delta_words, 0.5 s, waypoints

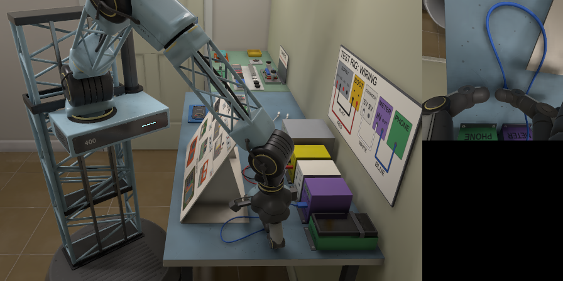R 158 674 700, 9 99 14, -16 -13 98, 8, tips 0 -17 158, 30 125 157, 0 14 160, -30 124 157. Base. Camera 683, 0 49 87, 100 -1 0

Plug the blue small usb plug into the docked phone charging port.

R left 1 up 4 away 2 open 4t500499501i500501500m500504503r500500500 B500500500
